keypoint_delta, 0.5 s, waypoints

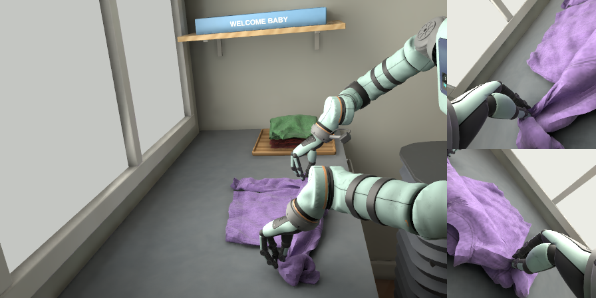R 187 452 1032, 0 100 0, -100 0 2, 0, tips 13 33 105, 19 43 106, 5 43 105. L 70 483 691, 0 100 0, 93 0 -36, 0, tips 12 -33 106, 19 -43 106, 4 -43 107. Base. Camera 1290, -3 32 95, 100 9 0

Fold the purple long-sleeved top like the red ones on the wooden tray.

R499502500t502526488i497482491m499492495 L494502501502500498502500498t504468485i496520490m500512493 B500500500
